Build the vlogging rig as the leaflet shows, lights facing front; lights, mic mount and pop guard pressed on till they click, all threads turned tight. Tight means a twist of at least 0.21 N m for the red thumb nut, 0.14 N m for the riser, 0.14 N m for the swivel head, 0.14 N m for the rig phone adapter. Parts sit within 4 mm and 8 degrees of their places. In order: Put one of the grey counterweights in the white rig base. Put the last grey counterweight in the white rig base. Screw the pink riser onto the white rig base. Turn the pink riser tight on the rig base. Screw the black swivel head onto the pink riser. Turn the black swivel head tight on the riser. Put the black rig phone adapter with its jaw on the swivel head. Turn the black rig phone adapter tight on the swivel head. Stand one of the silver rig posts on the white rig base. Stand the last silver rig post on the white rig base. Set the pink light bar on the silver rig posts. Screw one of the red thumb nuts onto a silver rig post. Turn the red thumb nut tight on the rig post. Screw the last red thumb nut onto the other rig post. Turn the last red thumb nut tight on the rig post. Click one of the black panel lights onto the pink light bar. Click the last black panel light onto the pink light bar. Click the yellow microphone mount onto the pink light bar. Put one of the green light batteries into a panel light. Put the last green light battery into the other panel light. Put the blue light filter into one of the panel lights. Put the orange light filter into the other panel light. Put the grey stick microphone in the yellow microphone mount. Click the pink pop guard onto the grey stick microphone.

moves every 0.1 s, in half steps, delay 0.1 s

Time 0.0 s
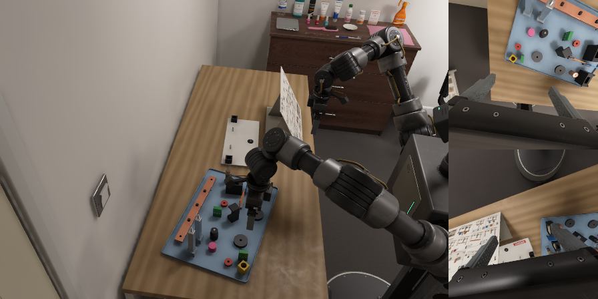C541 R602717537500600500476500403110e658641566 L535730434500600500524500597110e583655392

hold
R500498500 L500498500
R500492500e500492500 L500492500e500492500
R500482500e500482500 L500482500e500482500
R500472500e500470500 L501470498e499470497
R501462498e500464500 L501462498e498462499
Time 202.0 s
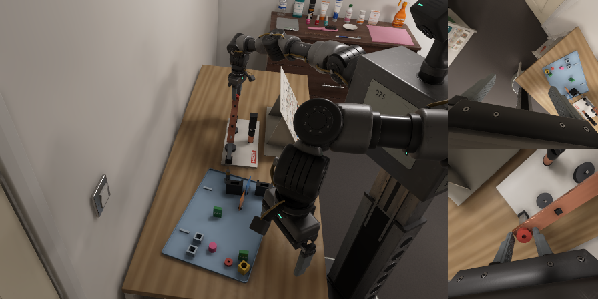C541 R530754640500600500460500408039e564660594 L536658355500600500455500589110e600584354

R500500500500376500500
R500500500500376500500
R500500500500378500500
R500500500500376500500
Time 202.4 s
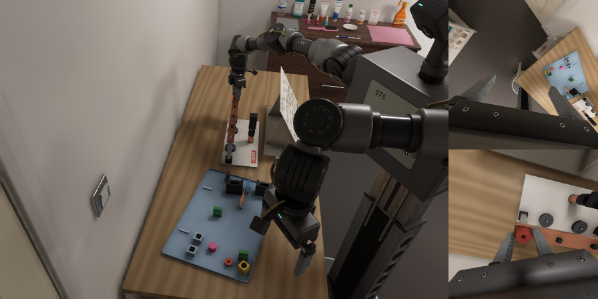C541 R530755640500600500541500409039e566655596 L536658355500600500455500589110e600584354

R500498500500376500500
R500498500500376500500
R500500500499378502500
R500500500499378502500
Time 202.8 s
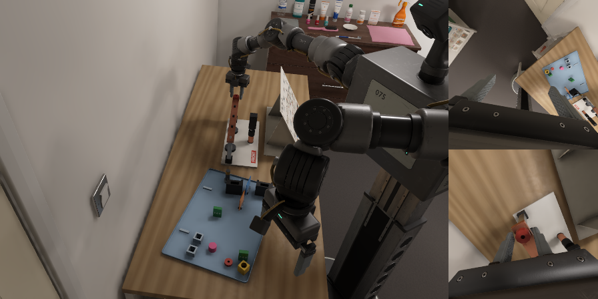C541 R531754640501600500596499471039e565649596 L536658355500600500455500589110e600584354

R500500500500376500500
R500498500500376500500
R499500502500378500500
R499500502500376500500
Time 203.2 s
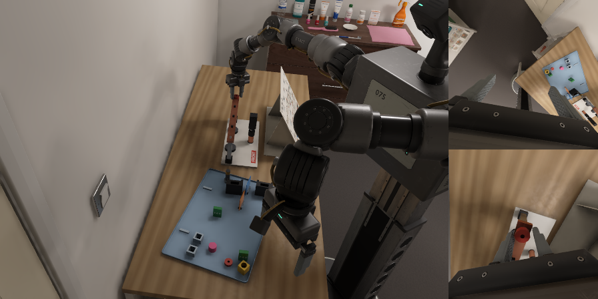C541 R531754640500600500586500551039e563646596 L536658355500600500455500589110e600584354

R500500500500376500478
R500500500500404500500
R500500500500450500500
hold
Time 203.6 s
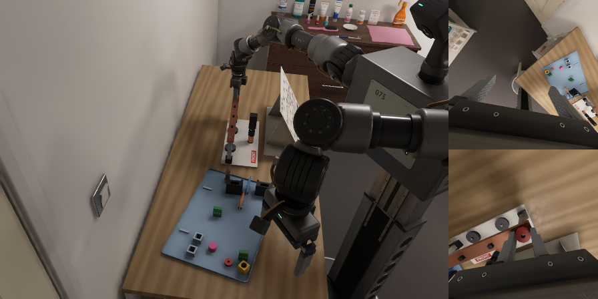C541 R531754640500600500525500597029e563646596 L536658355500600500455500589110e600584354

hold
R500500500500530500500
R500500500500576500500e501504498
R500500500500610500500
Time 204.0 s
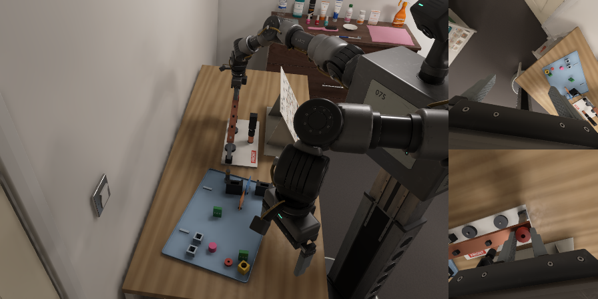C541 R531754640501600500525500597029e563646596 L536658355500600500455500589110e600584354

R500500500500620500500e501500498
R500500500500624500500
R500500500502624501500e502498504
R500500500502624501500
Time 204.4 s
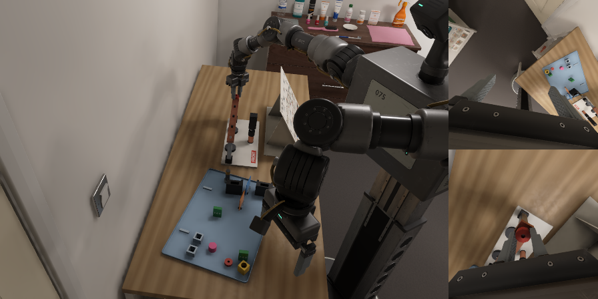C541 R530755640500600499585500553029e564647596 L536658355500600500455500589110e600584354

R502500501500624500500e506508502
R500500500500626500500
R501500498501624498500
R501500498501624498500
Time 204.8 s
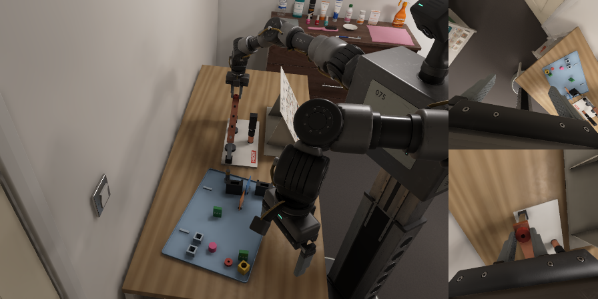C541 R530755640500600500596500471029e565649596 L536658355500600500455500589110e600584354

R503500499500624500500
R503500499500624500500
R503500499500622500500
R501500498500624500500
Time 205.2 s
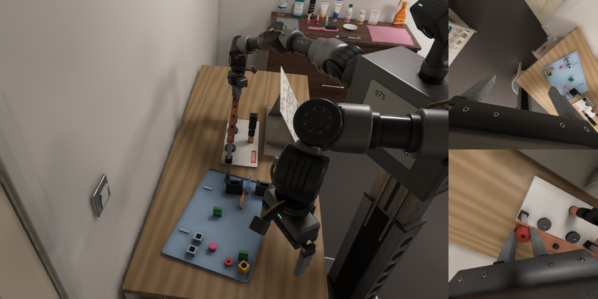C541 R530755640500600500543500410029e566655596 L536658355500600500455500589110e600584354

R501500498500622500500
R501500498500624500500
R501500498500622500500
R501500498500624500500
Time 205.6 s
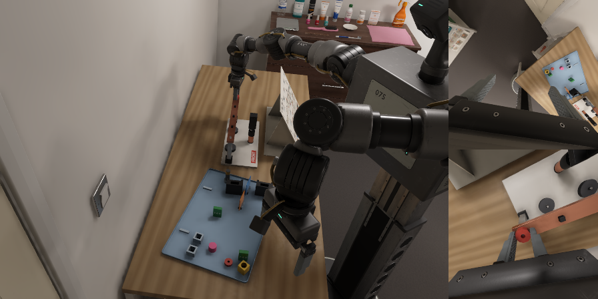C541 R530755640500600500461500408029e564660594 L536658355500600500455500589110e600584354

R501500498500624500500
R503500499500624500500
R503500499500624500500
R500500500498622499500
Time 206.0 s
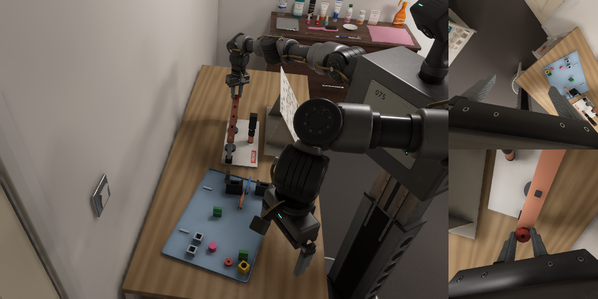C541 R530755640500600500405500467029e560663591 L536658355500600500455500589110e600584354

R500500500498622499500
R501500498500594500500
R501500498500550500500
hold
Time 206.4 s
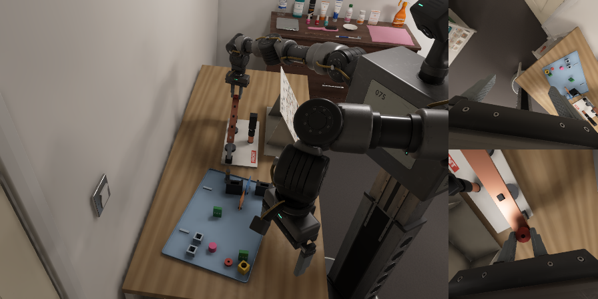C541 R530755640500600500410500543029e559664589 L536658355500600500455500589110e600584354

R501500498500502500500
hold
hold
hold
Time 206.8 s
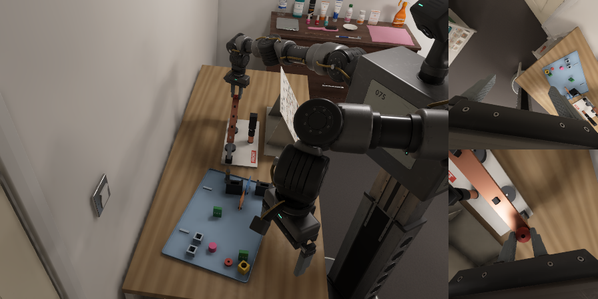C541 R530755640500600500413500549029e558664589 L536658355500600500455500589110e600584354

hold
R502500501498500499510
Re498500499
R501500498
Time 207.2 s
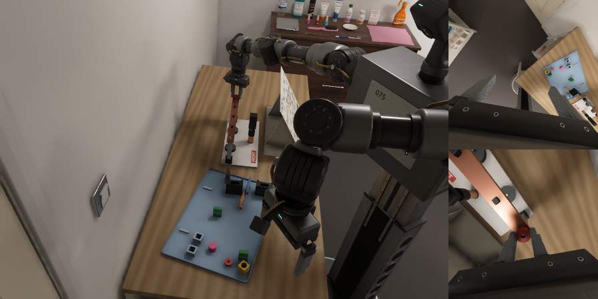C541 R530755640500600500413500549030e558664589 L536658355500600500455500589110e600584354

hold
hold
R500498500500470500500e507496504
R502498501500426500500
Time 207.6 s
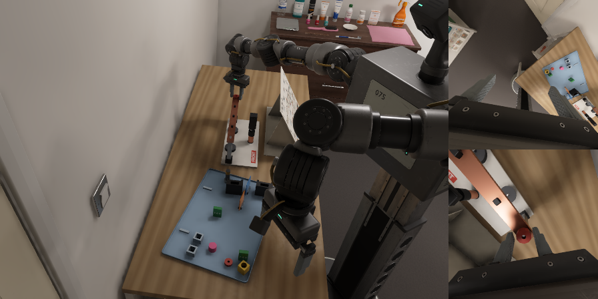C541 R530755640500600499412501548039e558664589 L536658355500600500455500589110e600584354

R502498501500392500500
R500500500500378500500
R500500500500376500500
R500500500499376502500
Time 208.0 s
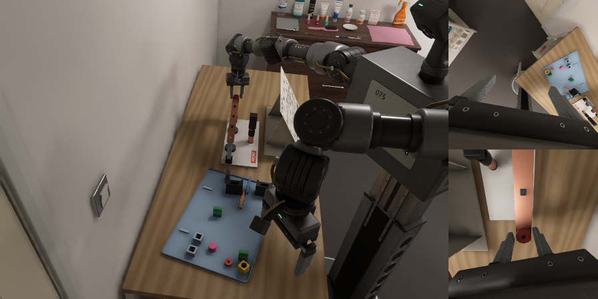C541 R530755640501600500402501479039e560663591 L536658355500600500455500589110e600584354

R501498498499376502500
R501498498500376500500
R500498500502378501500
R500500500500376500500
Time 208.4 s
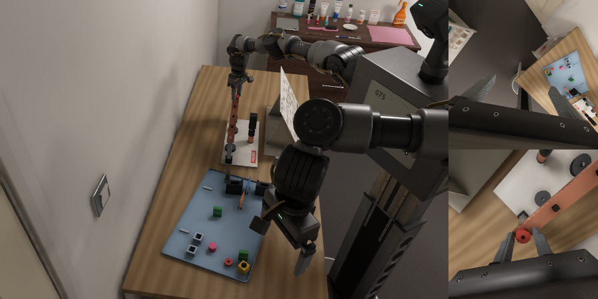C541 R530755640501600500451500413039e564660594 L536658355500600500455500589110e600584354

R502500501500378500500
R500498500500376500500
R500500500500376500500
R500498500499378502500
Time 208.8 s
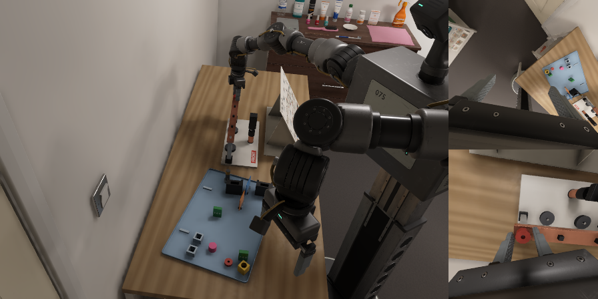C541 R530755640500600500532500405039e566655596 L536658355500600500455500589110e600584354

R500500500500378500500
R500498500500378500500
R500500500500376500500
R500500500499376502500
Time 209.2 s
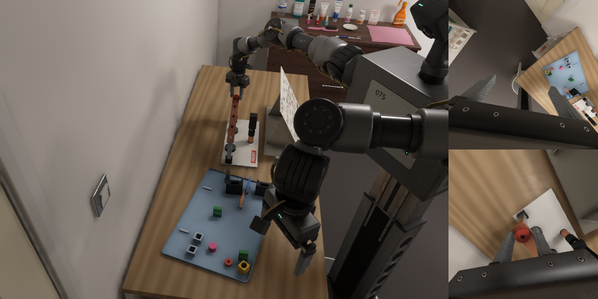C541 R530755640500600500592500460039e565649596 L536658355500600500455500589110e600584354

R500500500500376500500
R500500500500378500500
R497500501500378500500
R500500500500378500500
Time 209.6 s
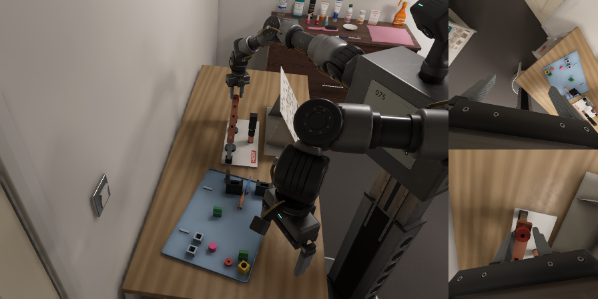C541 R531755640500600500591500541039e563646596 L536658355500600500455500589110e600584354

R500500500500376500500
R502500501500376500478
R500498500500406500500
R500498500500450500500
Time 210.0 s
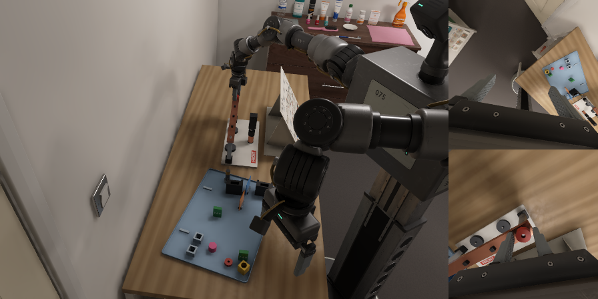C541 R531755640500600500531500595039e563646596 L536658355500600500455500589110e600584354

hold
R500500500
R500500500500528500500
R500500500500572500500
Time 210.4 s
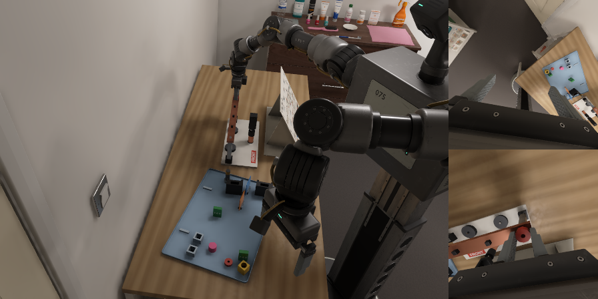C541 R531755640500600500520500598029e563646596 L536658355500600500455500589110e600584354

R500500500500606500500e501502498
R500500500500616500500
R500500500500618500500
R500500500500618500500e500502500
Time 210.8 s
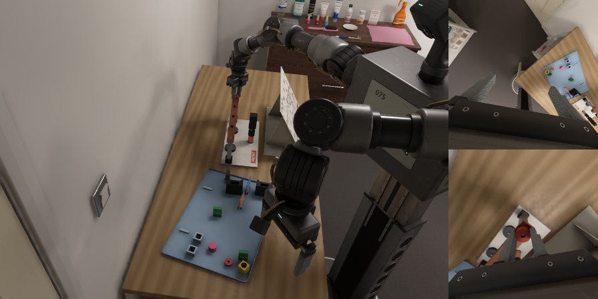C541 R530755640500600500577500563029e564647596 L536658355500600500455500589110e600584354

R503500499500618500500
R503500499501618498500
R503500499501618498500
R503500499501618498500
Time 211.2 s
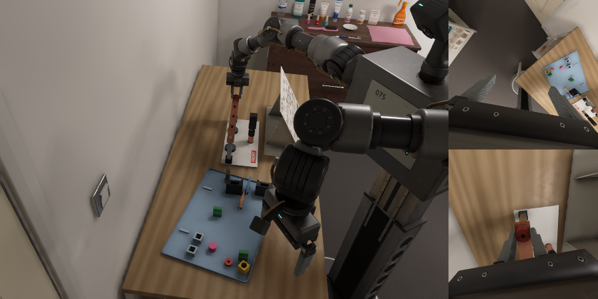C541 R530755640500600500599500489029e564648596 L536658354500600500455500589110e600584354

R503500499500618500500
R503500499500618500500
R503500499500620500500
R503500499500618500500e501522498
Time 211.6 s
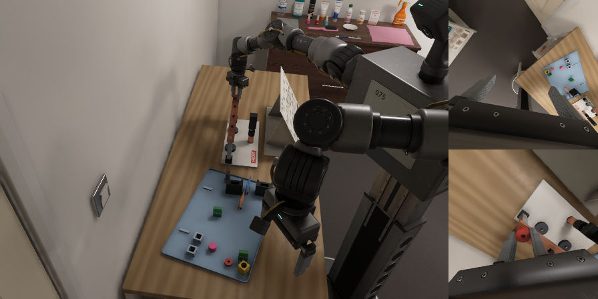C541 R530755640500600500561500421029e565651596 L536658355500600500455500589110e600584354

R501500498501616498500
R501500498498618499500
R501500498500618500500
R503500499500618500500
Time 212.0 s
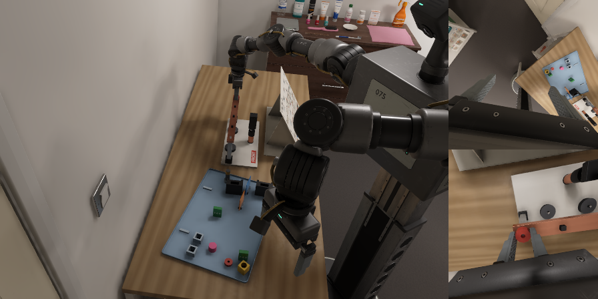C541 R530755640500600500486500401029e565656595 L536658355500600500455500589110e599584354

R503500499500606500500
R503500499500588500500
R501500498500576500500
R501500498500572500500
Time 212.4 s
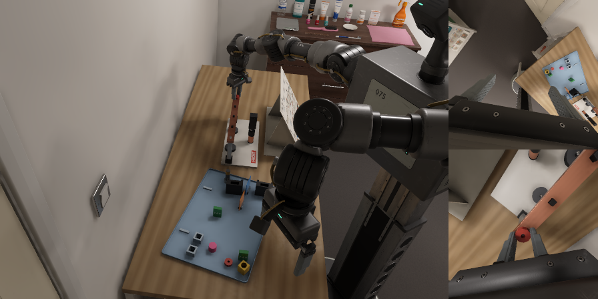C541 R530755640500600500427500432029e563661593 L536658355500600500455500589110e599584354

R501500498500570500500
R501500498501570498500
R501500498499570497500
R501500498499570497500
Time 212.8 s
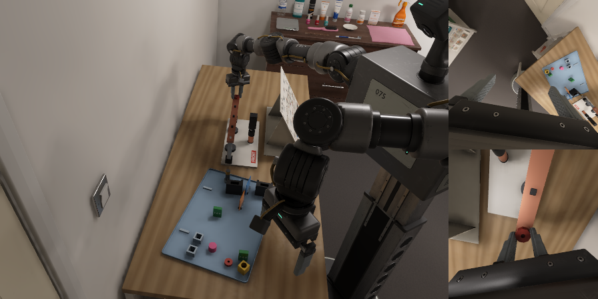C541 R530755640500600500404500474029e561663591 L536658355500600500455500589110e599584354

R501500496500570500500
R501500496500570500500
R501500496500560500500
R500498500500482500500
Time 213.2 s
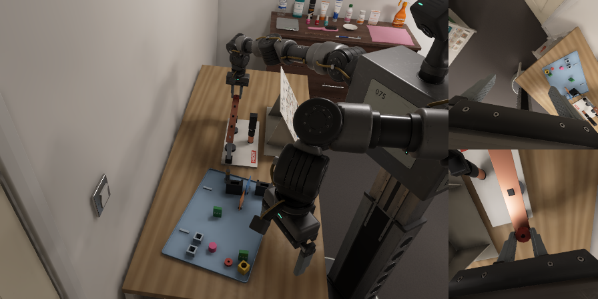C541 R531755640500600500402500519029e559664590 L536658355500600500455500589110e599584354

hold
hold
hold
R500498500500498500500
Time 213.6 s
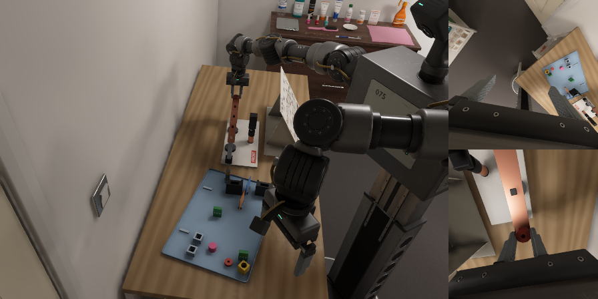C541 R530755640500600500400500507028e559663590 L536658355500600500455500589110e600584354

R501498498500500500500
R501498498500508500500
R501498498500514500500
R501498498500518500500
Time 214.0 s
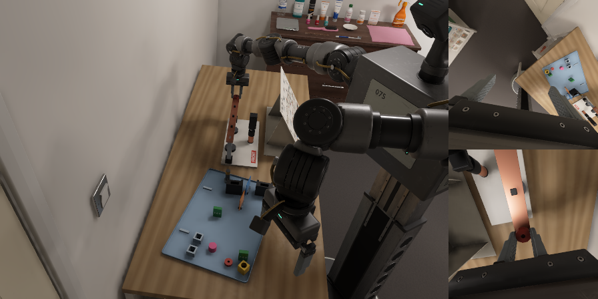C541 R530755640500600500400500509028e559663590 L536658355500600500455500589110e600584354

R501498498500500500500
hold
hold
hold
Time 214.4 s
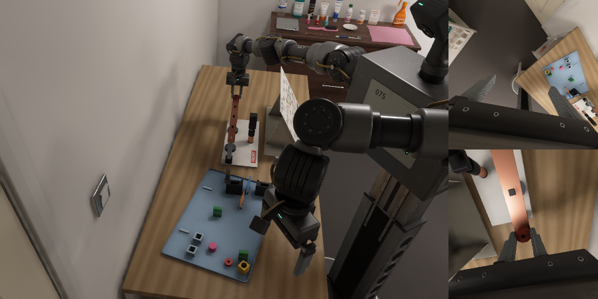C541 R530755640500600500401500510028e559664590 L536658355500600500455500589110e599584354

hold
R500498500500500500515
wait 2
R501500498
hold
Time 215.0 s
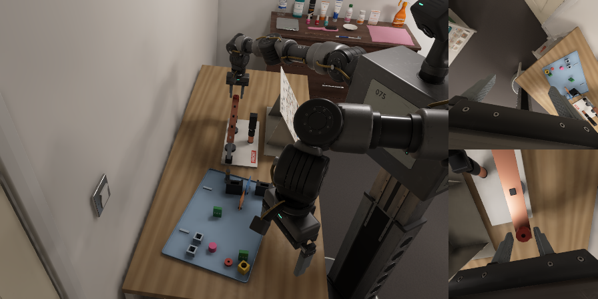C541 R531755640500600500401500510043e559663590 L536658355500600500455500589110e599584354

hold
Re511494509
Re517490514
R502498501e519488515
Re516488513
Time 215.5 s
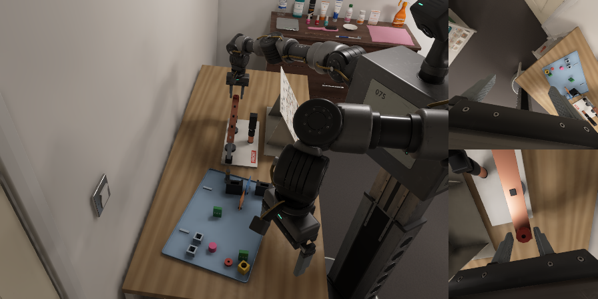C541 R531755640500600500401500510043e561663591 L536658355500600500455500589110e599584354

R500488500500498500500
R502474497e519482515
R503460495500496500500e531478523
R507464490498486499500e541476525
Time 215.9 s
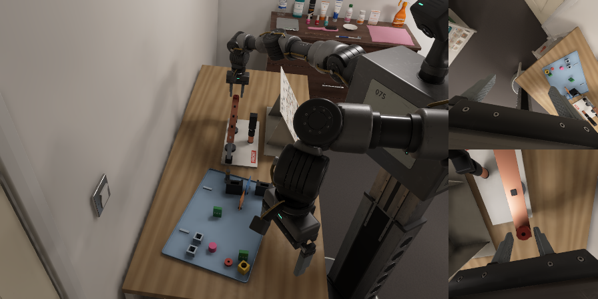C541 R530752640500600500400500509043e564660594 L536658355500600500455500589110e600584354

R508474484498474499500e545484522
R509484479500468500500e550490523
R508486481499468502500
R510486478499466502500
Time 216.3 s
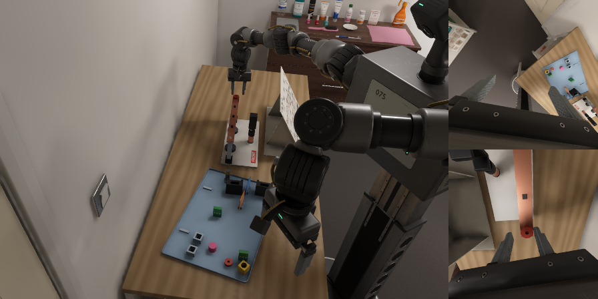C541 R532747637501600500400501492043e572657598 L536658355500600500455500589110e600584354

R517486456499452502500
R529484430500434500500
R542484403500420500500
R549486386500418500500
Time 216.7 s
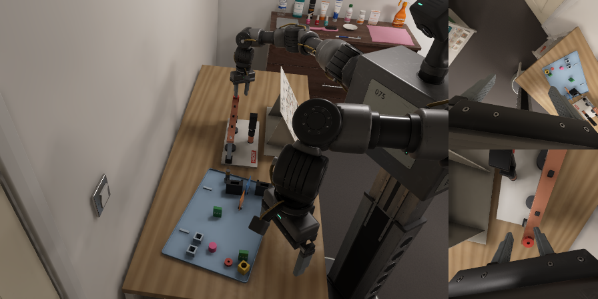C541 R536744627500600500409501457043e585656603 L536658355500600500455500589110e599584354

R549494372498420499500
R546500365498424499500e560506503
R541506362497428501500e542504501
R537508359496432499500
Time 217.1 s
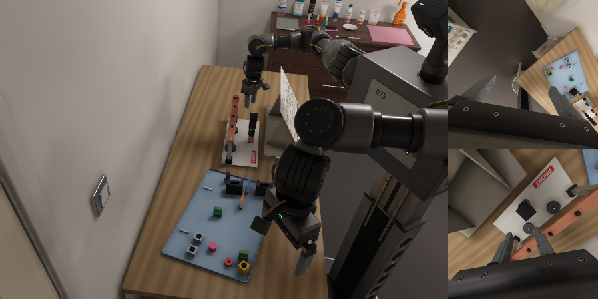C541 R546743603500600502444501417043e602658605 L536658355500600500455500589110e599584354

R533510359497436498500
R530512357497438498503
R524516358498440499500
R518516356496442499500
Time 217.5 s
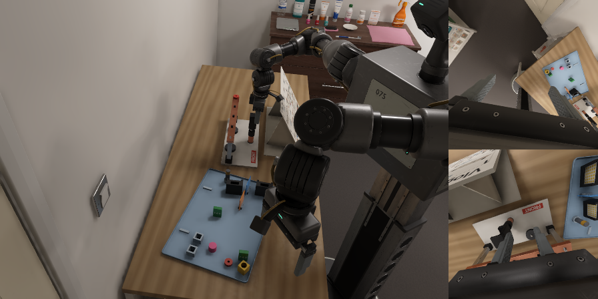C541 R552745576500600501484501401046e603659604 L536658355500600500455500589110e599584354

R513514375497448498500e404488490
R508512397497458498500
R504512417498466499500
R503512423498470499500
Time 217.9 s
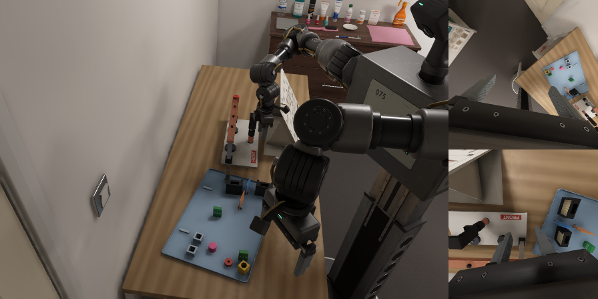C541 R555748554500600501517501401046e586658602 L536658354500600500455500589110e600584354

R501508436498476499500e404478471
R500506450498482499500e441510473
R498506456498484499500e475546479
R499506458500484500500
